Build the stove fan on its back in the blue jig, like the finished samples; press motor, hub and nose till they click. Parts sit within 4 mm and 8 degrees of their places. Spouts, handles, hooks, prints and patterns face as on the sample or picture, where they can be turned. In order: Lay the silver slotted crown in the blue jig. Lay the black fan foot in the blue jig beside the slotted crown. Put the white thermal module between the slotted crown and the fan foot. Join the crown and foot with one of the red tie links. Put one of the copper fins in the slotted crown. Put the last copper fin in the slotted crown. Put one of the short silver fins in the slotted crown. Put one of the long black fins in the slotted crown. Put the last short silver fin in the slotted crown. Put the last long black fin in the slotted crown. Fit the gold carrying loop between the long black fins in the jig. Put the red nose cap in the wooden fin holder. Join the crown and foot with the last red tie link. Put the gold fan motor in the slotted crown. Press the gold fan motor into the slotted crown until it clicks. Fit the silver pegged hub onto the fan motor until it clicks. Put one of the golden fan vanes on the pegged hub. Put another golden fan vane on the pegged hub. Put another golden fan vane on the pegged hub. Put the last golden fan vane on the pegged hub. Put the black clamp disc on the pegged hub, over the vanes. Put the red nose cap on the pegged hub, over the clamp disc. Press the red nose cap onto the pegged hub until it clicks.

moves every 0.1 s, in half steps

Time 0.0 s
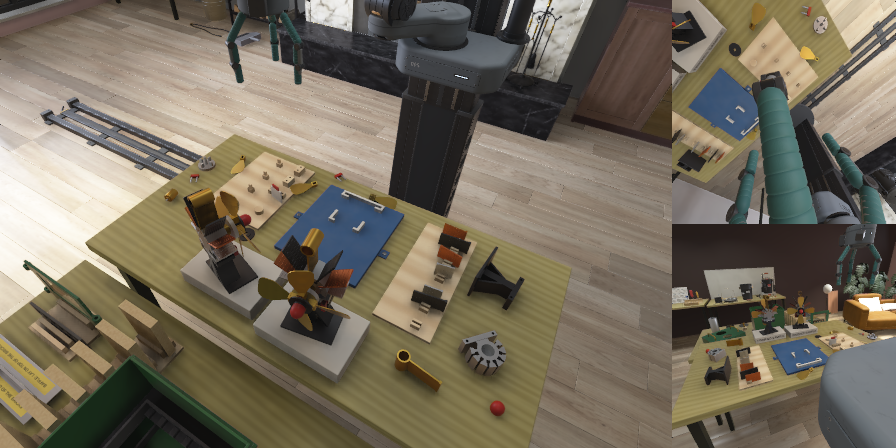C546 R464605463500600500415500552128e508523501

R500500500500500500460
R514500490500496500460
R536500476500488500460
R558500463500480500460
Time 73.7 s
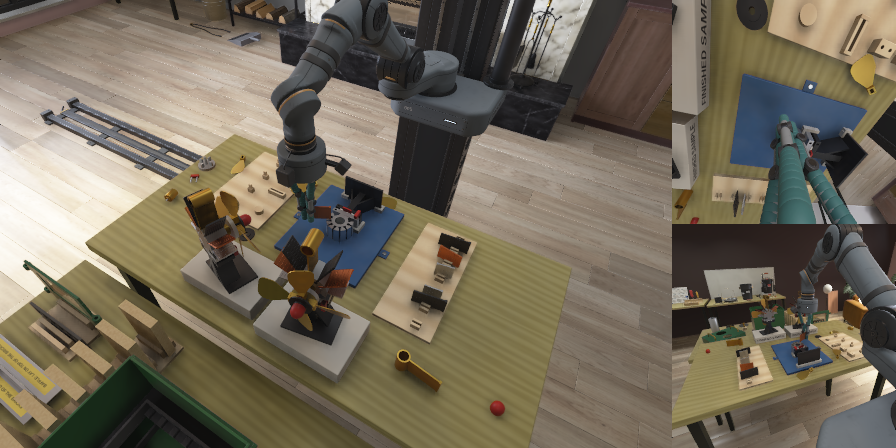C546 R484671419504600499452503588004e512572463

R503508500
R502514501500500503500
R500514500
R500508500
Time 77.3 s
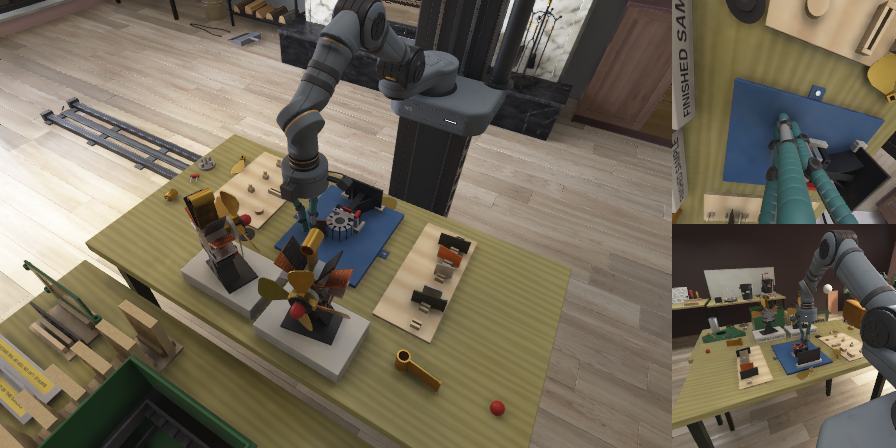C546 R484680418503600499452502588013e511575461

R506412499501496498500
R515396496500490500500
R546410486500470500500
R578436476500450500500
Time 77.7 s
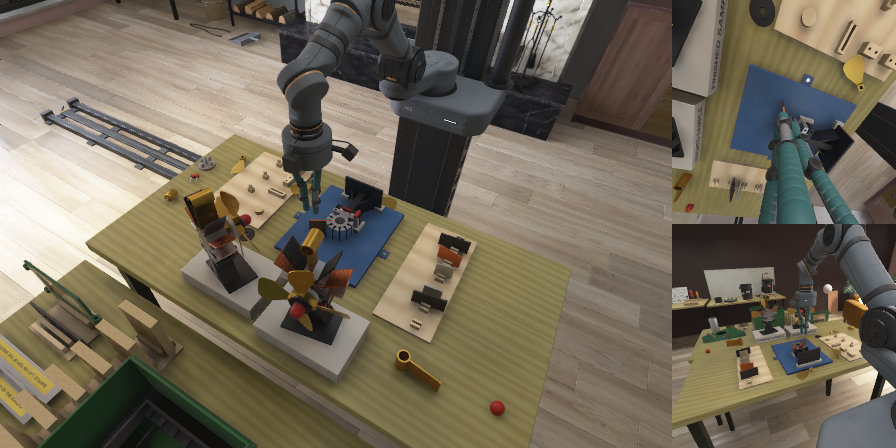C546 R489660417503600499443503582013e517568465

R596466472499438502500
R601488471499434502507
R601498471500432500500
R599500470502432501500e545502485
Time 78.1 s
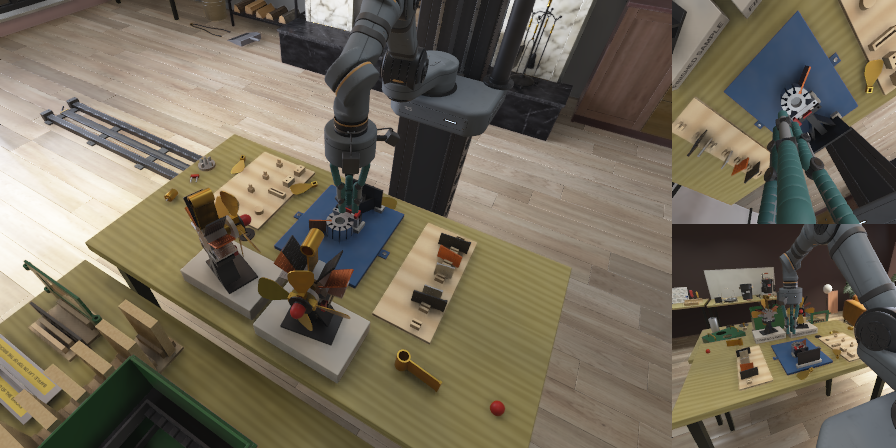C546 R510655411502600499411502545020e529563464

R599500470502434501500e546504483
R598500471500434500500
R599500470498434499500
R599502470500434500500
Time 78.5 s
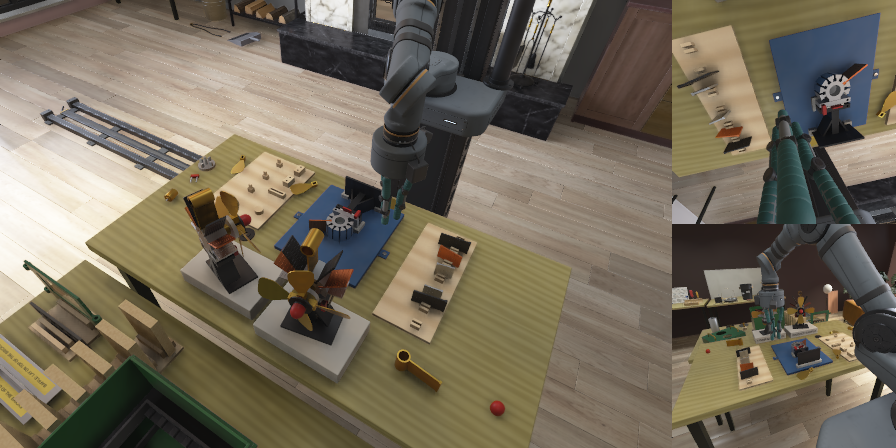C546 R532656404501600500400501495020e540564460

R598500471500434500500
R599502470500434500500
R598510471500436500500
R596522472500438500500
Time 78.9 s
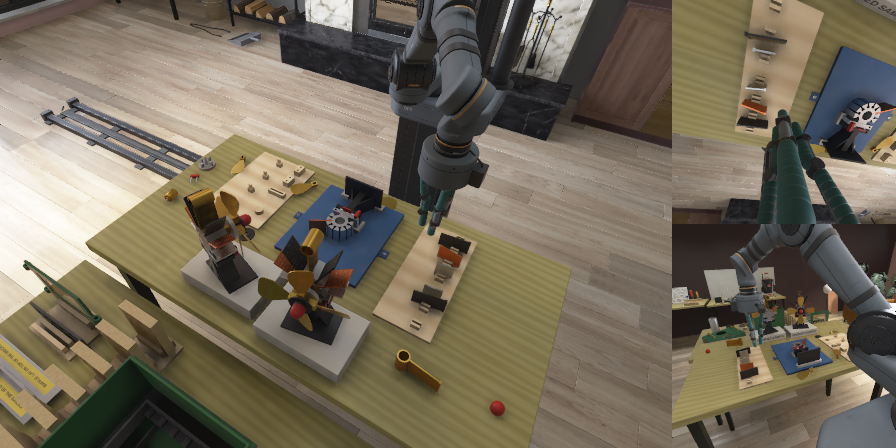C546 R554656398500600501415500448020e552566454

R579538475500448500500
R560554481500460500500
R533560491498476499500
R511554498
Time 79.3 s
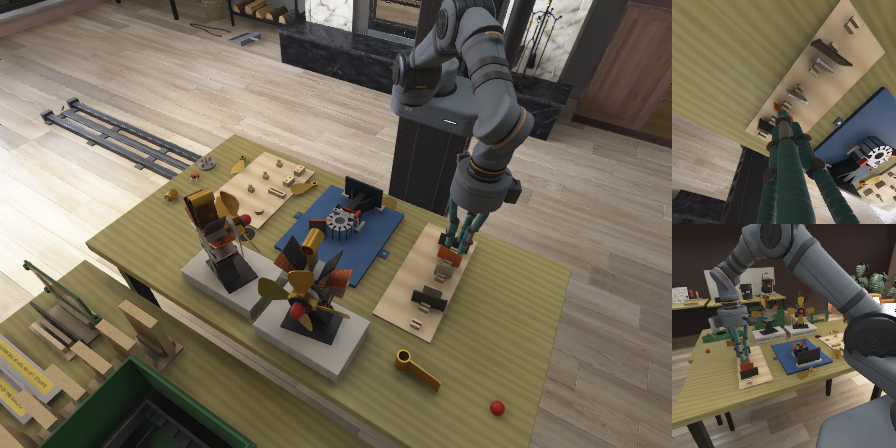C546 R568667393499600501435500424020e560572447

R498532499
hold
hold
hold
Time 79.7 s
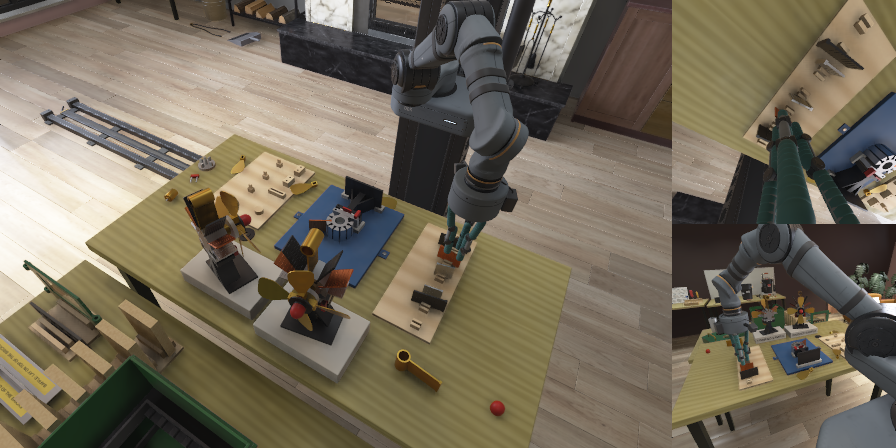C546 R568671393500600500435500424020e560573446

hold
R499514502
R500526500
R498530499
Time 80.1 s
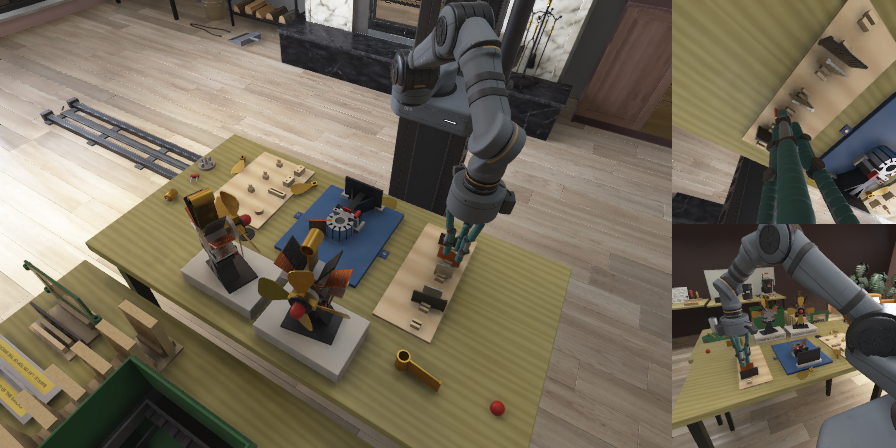C546 R568674393500600500435500424020e560574446

R500526500
R500514500
R500504500
hold
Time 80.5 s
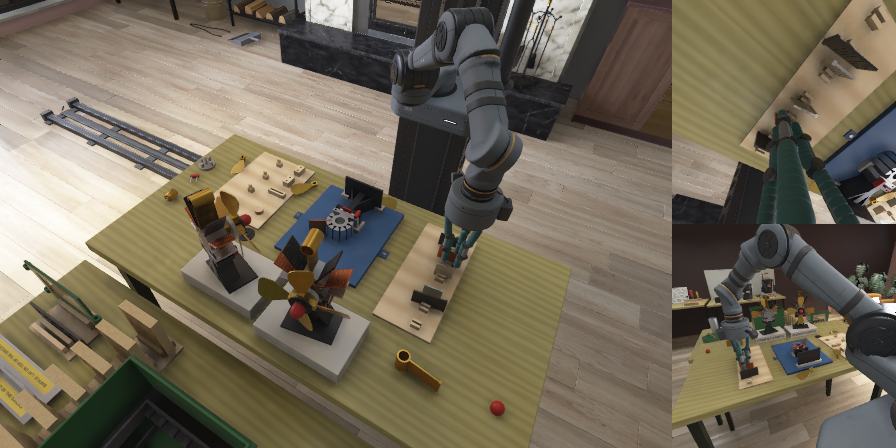C546 R567678393500600500435500424020e560576445

hold
R500500500500500500480
hold
hold
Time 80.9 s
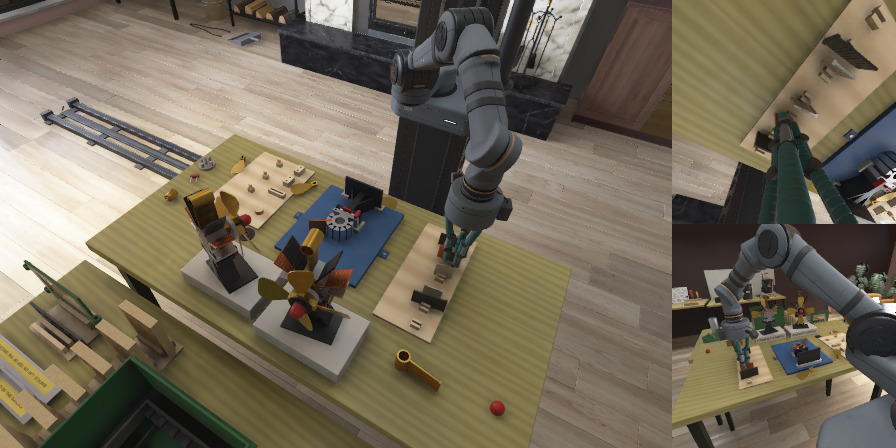C546 R567678393500600500435500424009e560576445

hold
hold
R497470500
R489442502500502500500
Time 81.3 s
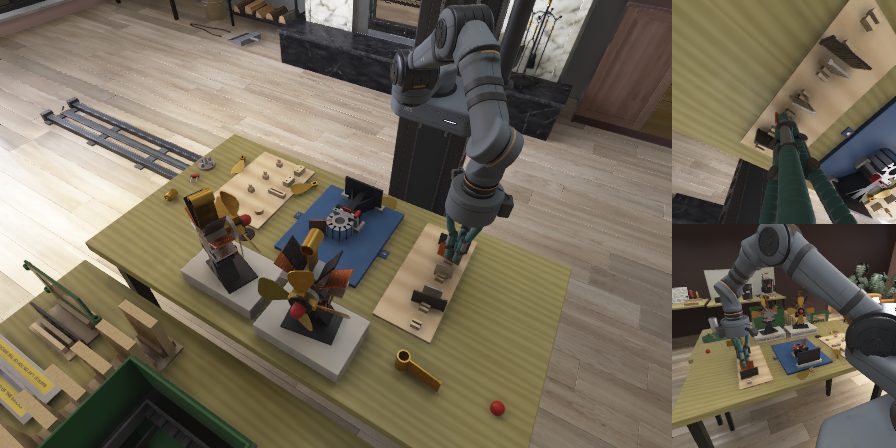C546 R567673393500600500435500424007e560575445

R460436509500508500500
R431448515500512500500
R407464518500516500500
R397476521502518501500
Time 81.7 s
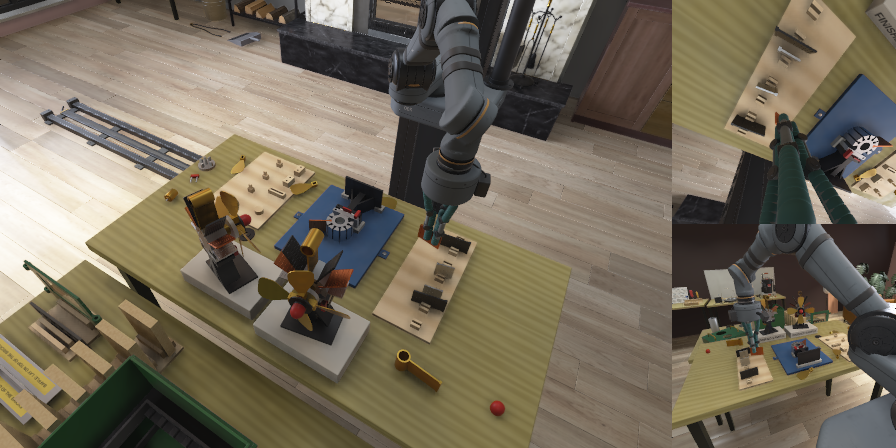C546 R551663397500600500428500431007e552569452

R396482520502518501500
R396484520502518501500
R393486520500520500500
R393488523500520500500
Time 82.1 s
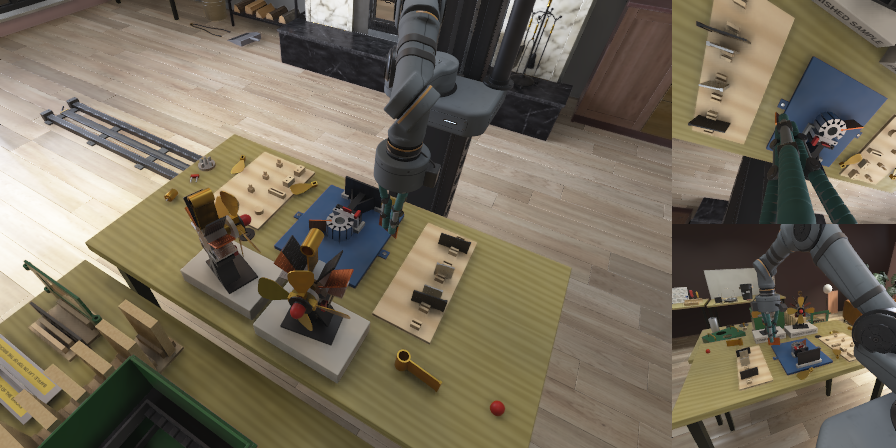C546 R531660401500600500420500440007e539567456

R397496521500518503500
R405508517500516503500
R433526512500512500500
R463538508500506500500
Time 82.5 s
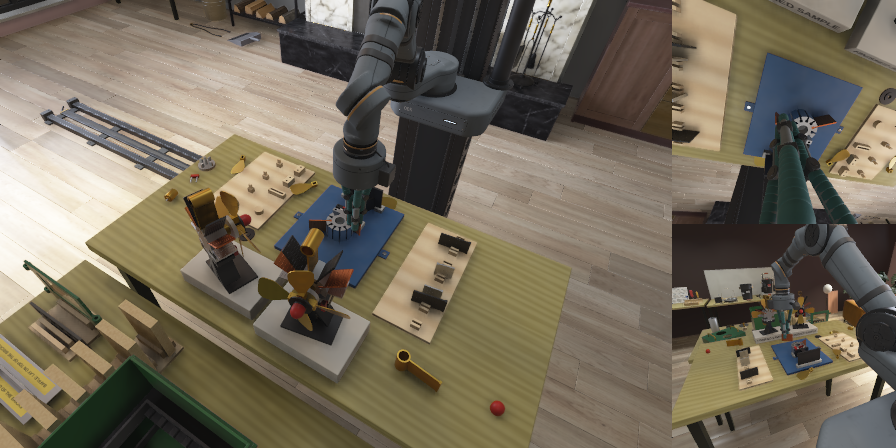C546 R510663405500600501413500451007e529569458

R486526502
hold
hold
R502500501
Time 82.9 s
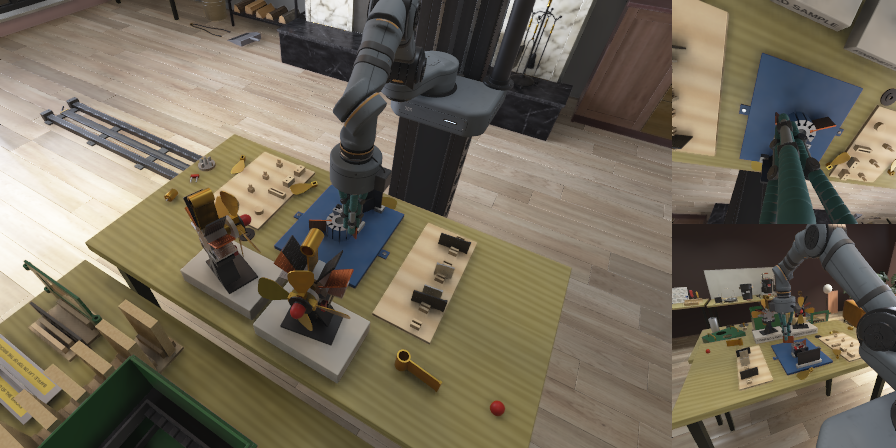C546 R509665405499600500413500451007e528570457

hold
hold
R498506499501502498500
R498514499503504495500
R501516498
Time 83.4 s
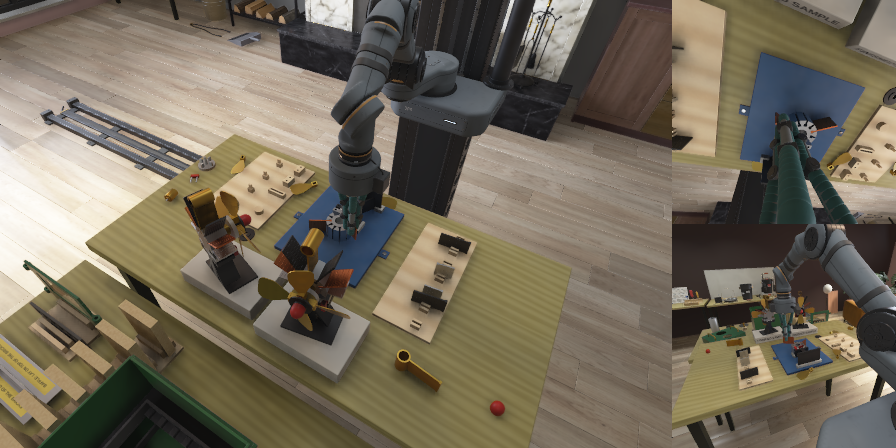C546 R509667405501600502412502453007e527572456

R501512498
hold
hold
hold
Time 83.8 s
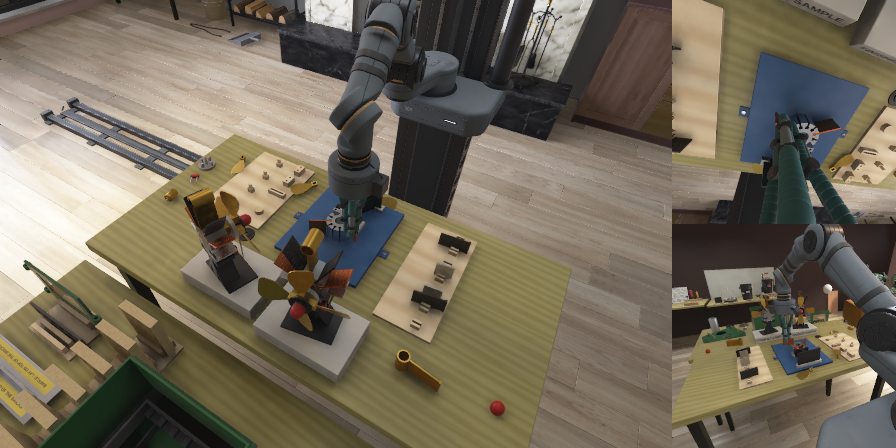C546 R509668405502600502412502453007e526572455

R498514499
R500526500
R500532500
R500530500
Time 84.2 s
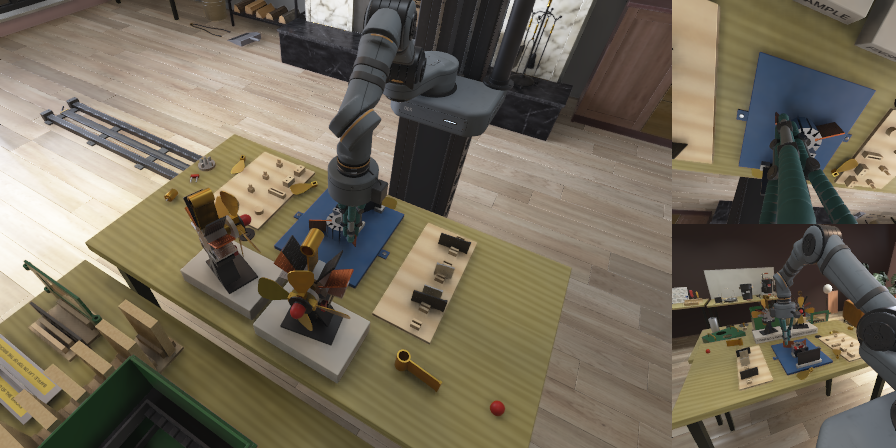C546 R509673405502600502412502453007e526574454

R500526500
R500518500
R500510500
hold
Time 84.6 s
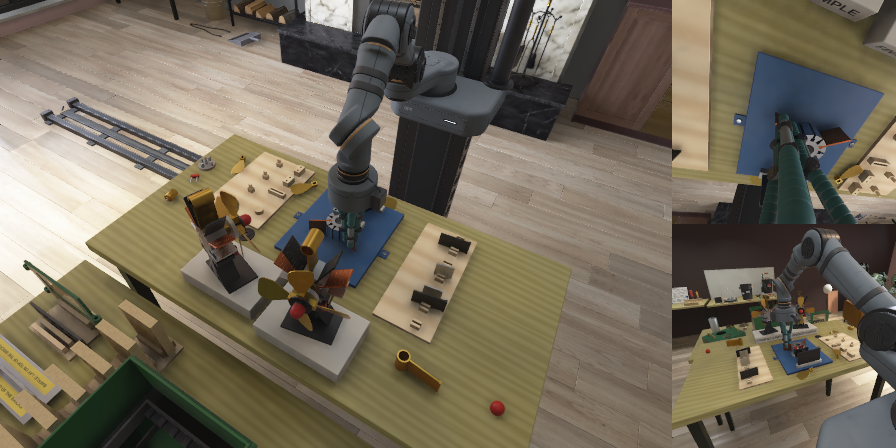C546 R509677405502600502412502453007e525576453

hold
R500504500500500500510
R500504500500500500509
hold
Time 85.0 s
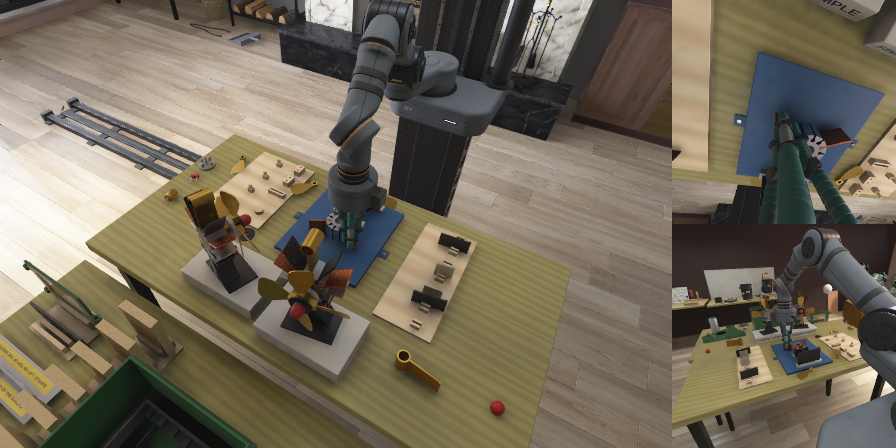C546 R509677405502600501412502453015e525576453

hold
hold
hold
hold
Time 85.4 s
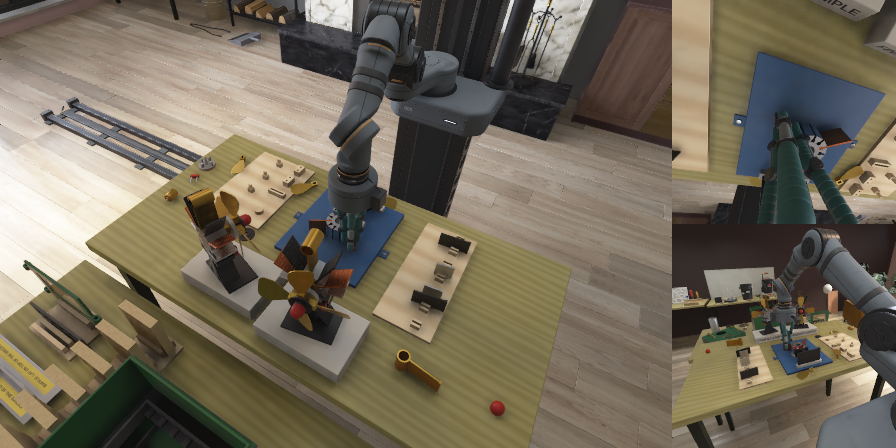C546 R509677405502600501412502453016e525576453

hold
hold
hold
hold
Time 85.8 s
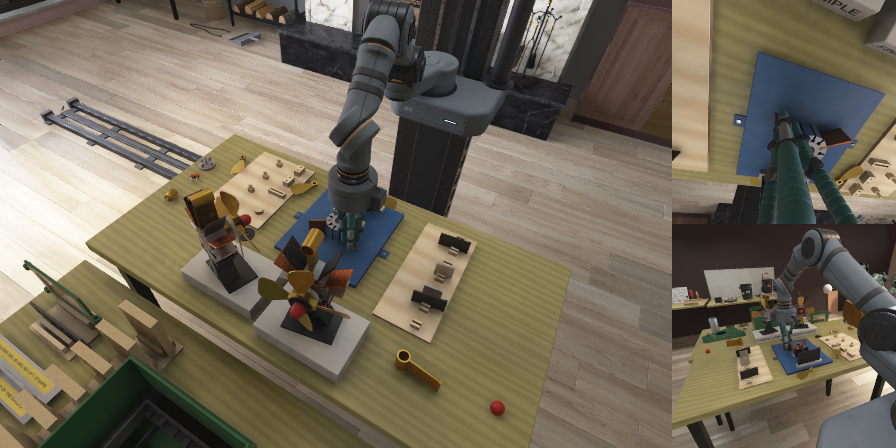C546 R509677405502600501412502453016e525576453

hold
hold
hold
hold
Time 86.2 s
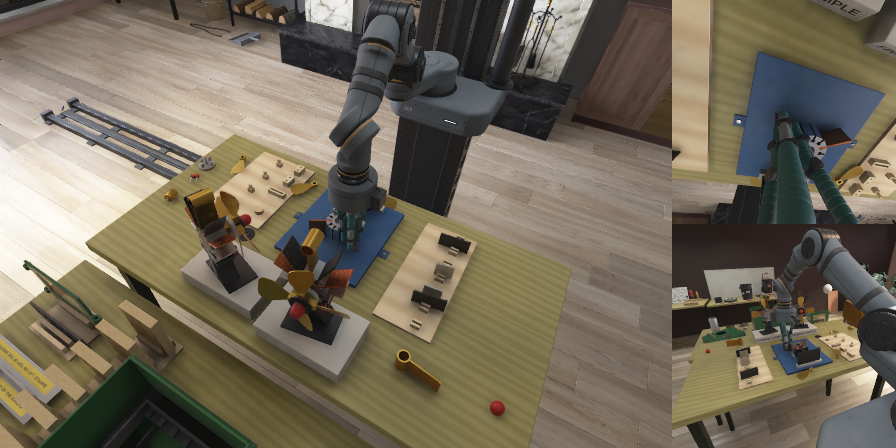C546 R509677405502600501412502453016e525576453

hold
R500494500
R500470500
R507444497500494500500
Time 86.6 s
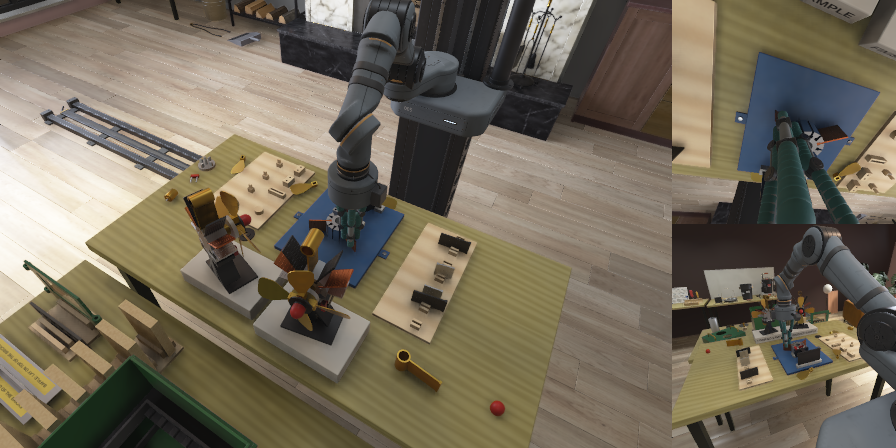C546 R509673405502600501412502452016e526574454

R536434486500476500500
R573440473500456500500
R596464464500442500500
R604488460500436500503
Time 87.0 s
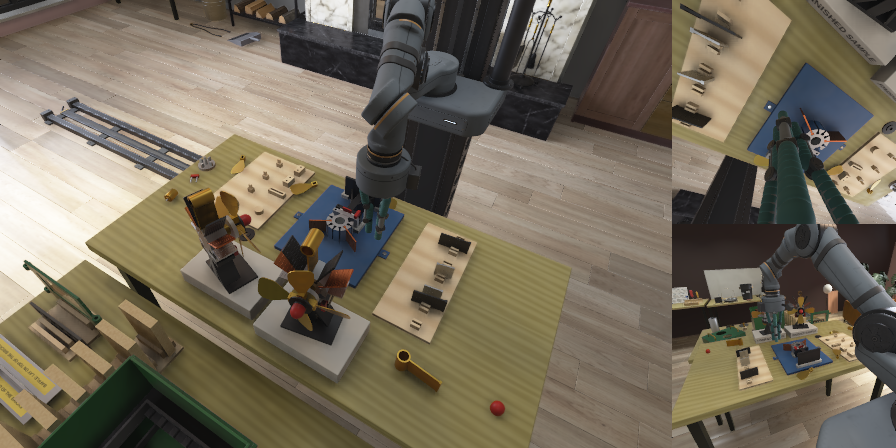C546 R525662399501600501434502425016e534570454

R605498459499432502500
R606500460499432502500
R606502460498434499500
R604506460498434499500
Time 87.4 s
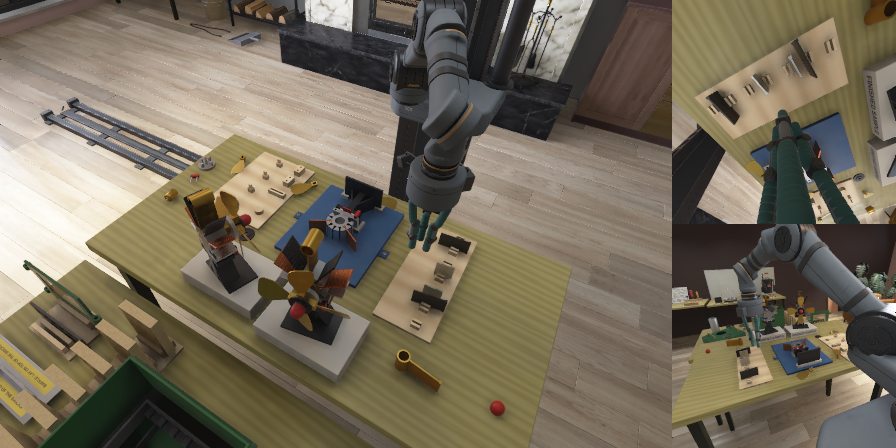C546 R548662390500600501479501402019e548573447

R597514463500438500500
R586524468499446502500
R559536478498464499500
R530542489498480499500
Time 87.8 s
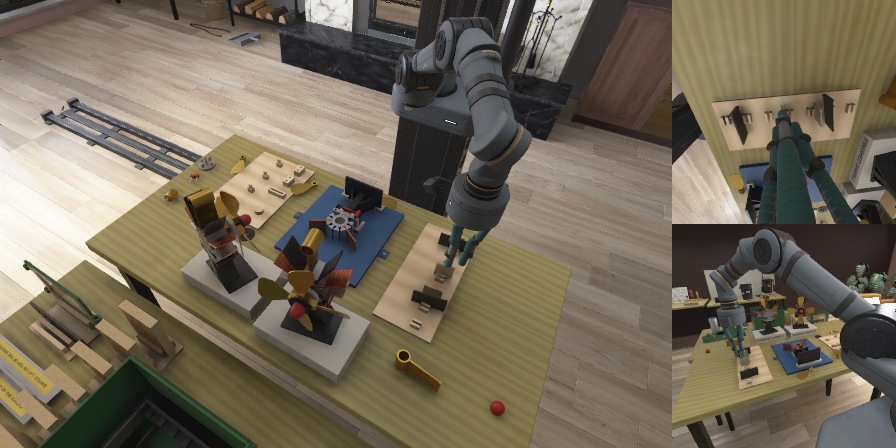C546 R565669384500600501514501401019e559579441

R508528496
hold
R500500500
hold
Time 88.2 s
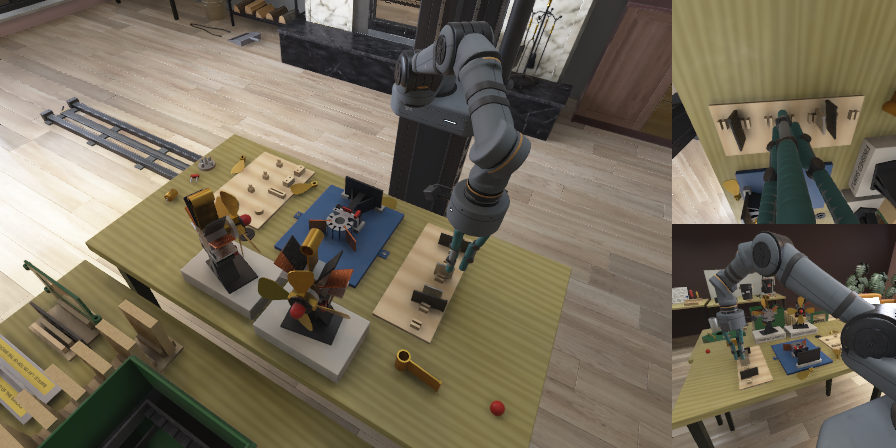C546 R565671384500600500516500401019e560580440

R498502499
R500514500
R500526500
R500530500
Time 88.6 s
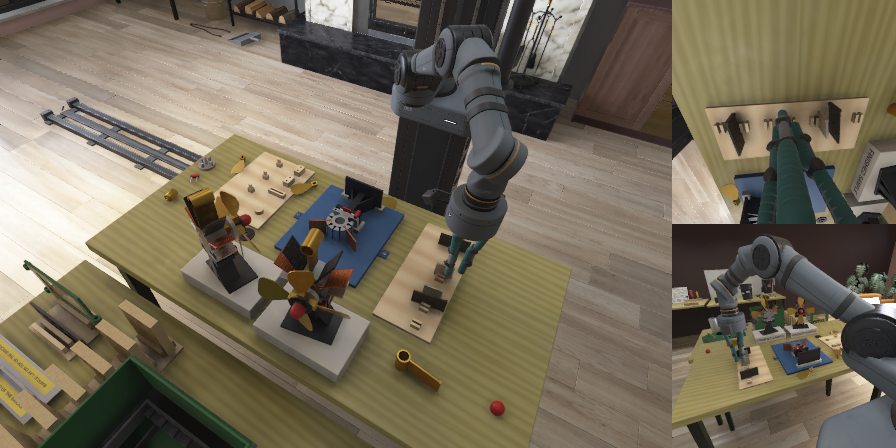C546 R565675384500600500516500401019e560581439

R500526500
R499516502
R500504500
hold
hold
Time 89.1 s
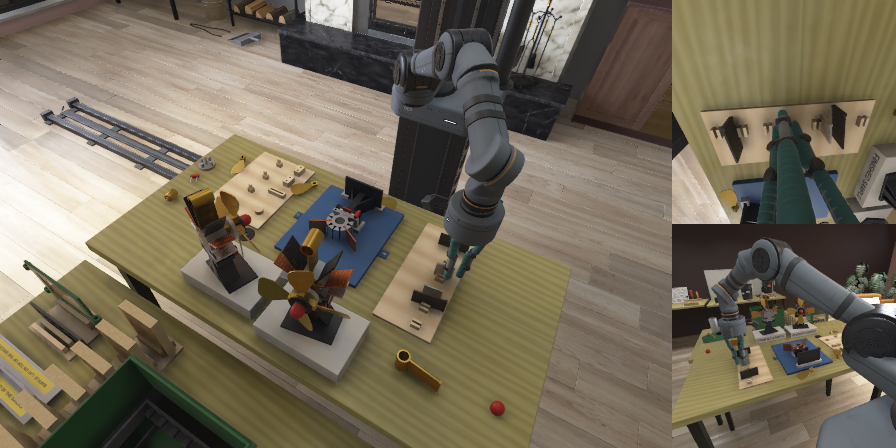C546 R565678384500600500516500401019e560583438

R500500500498500499481
R500502500
hold
hold
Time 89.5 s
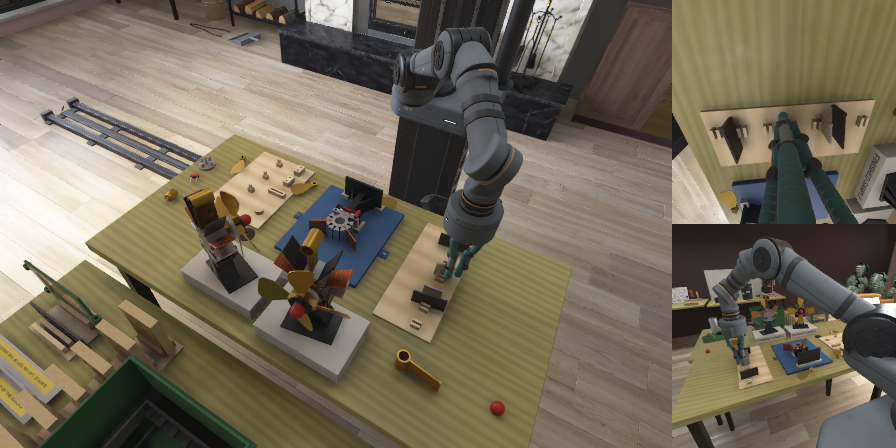C546 R565678384500600499516499401008e560582439

R500498500
R500498500
hold
hold
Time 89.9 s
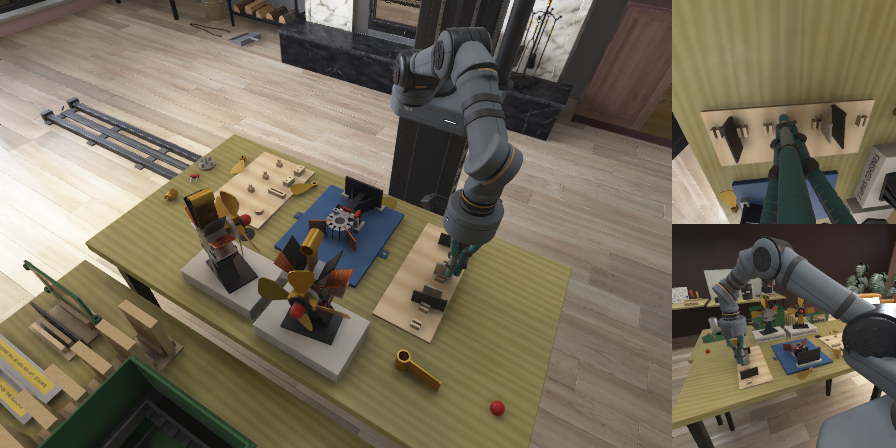C546 R565678384500600499516499401005e559582439

R500474500
R493448503
R471440517502502501500
R448448529502506501500e463472532
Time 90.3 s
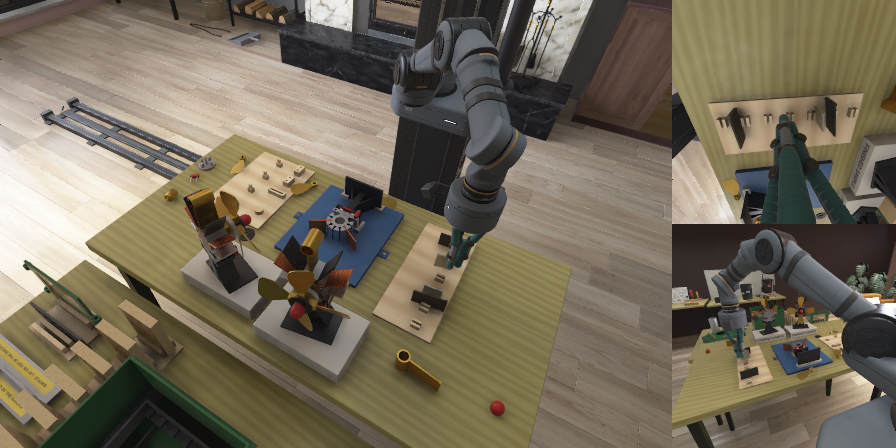C546 R563669385500600499515499401004e558578442

R422462541501508498500e445468540
R407474549501510498500e440466544
R403480552502510501500
R404482553502510501500
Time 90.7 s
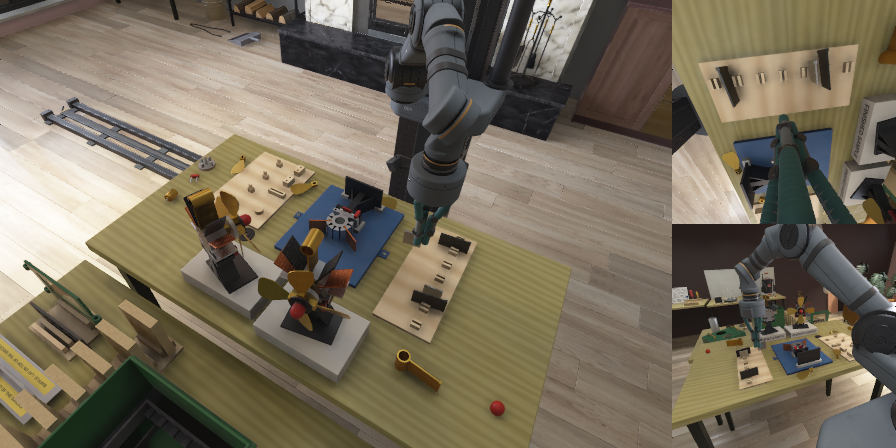C546 R544662395500600499508499400004e546570452

R402486553502510501500
R402490553502510501500
R408498548502510501500
R420508541502510501500
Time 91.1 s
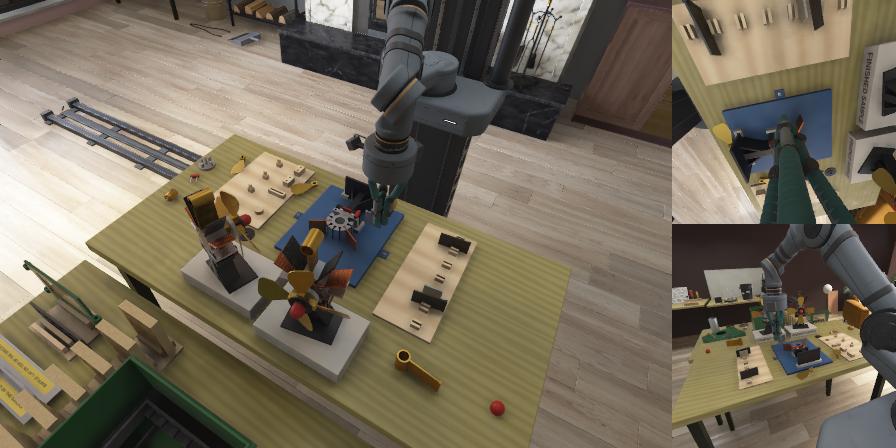C546 R523660406500600499501499400004e534566461

R446524528
R472534515500502500500
R492526504
hold
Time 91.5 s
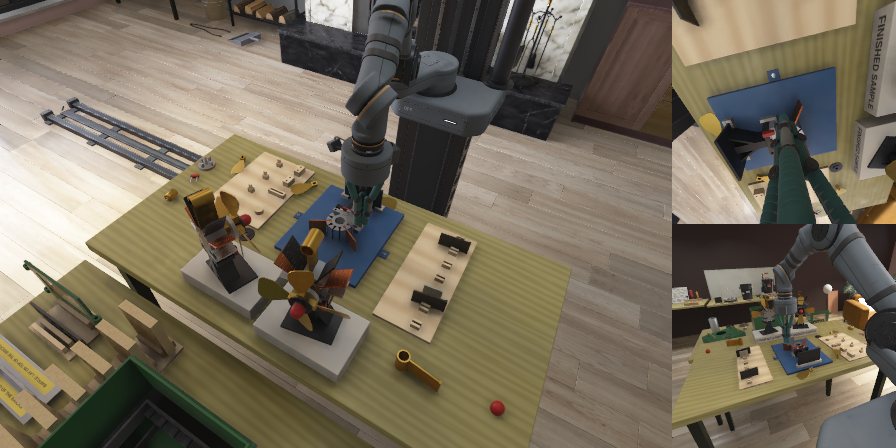C546 R515666411500600500498500400004e529567463

hold
hold
R500506500500504500500
R500512500499506502500
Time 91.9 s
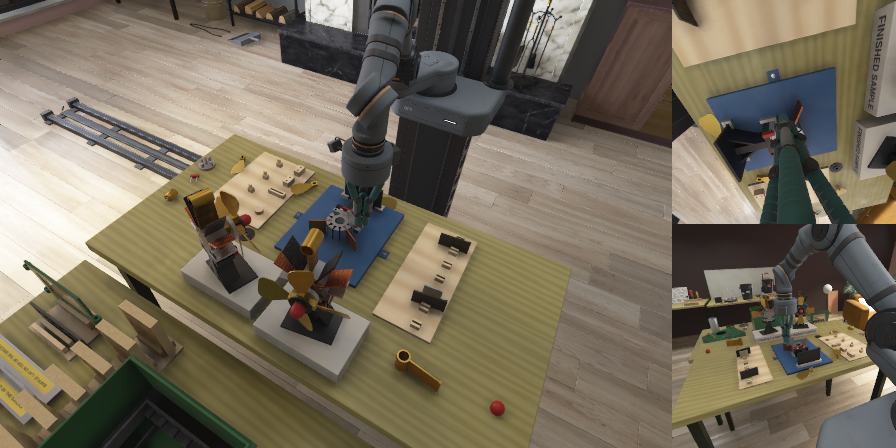C546 R515666411500600500497500400004e529567463

R500512500499504502500
R500508500
hold
hold
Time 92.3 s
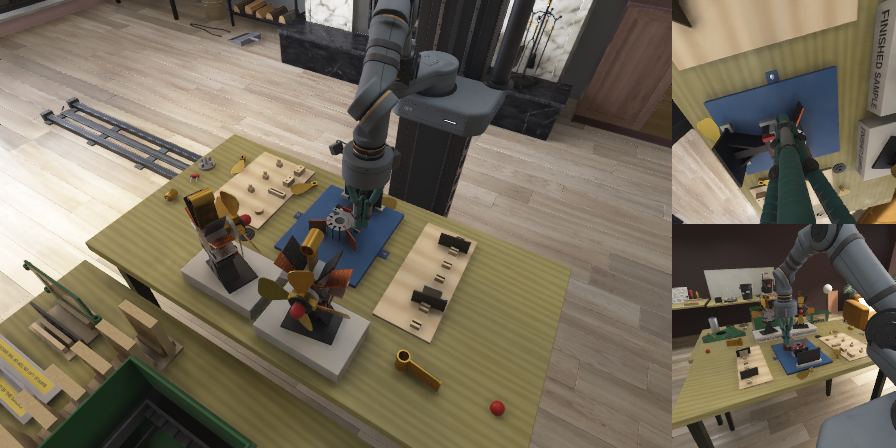C546 R515668411499600499495499400004e529567462

hold
R500514500
R500528500
R500534500
